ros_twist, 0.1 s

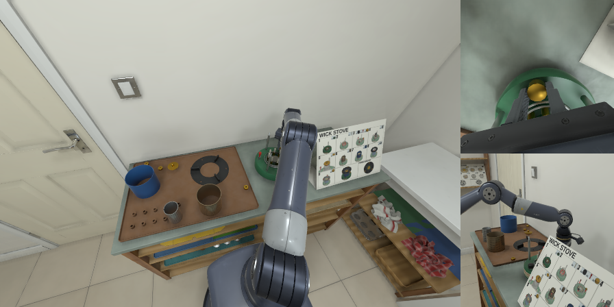R 611 -354 77, -1 0 -100, -75 -66 1, 32. Base. Head -16 45. Camera 20 130 747, 68 -19 -71, -27 -96 0

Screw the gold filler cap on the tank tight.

twist: {linear: {x: 0.000, y: 0.000, z: 0.000}, angular: {x: -0.05, y: -0.02, z: -1.94}}
gripper: {position: 0.000}
cmd_vel: {linear: {x: 0.000, y: 0.000}, angular: {z: 0.00}}
head: {pan: 0.00, tilt: 0.00}
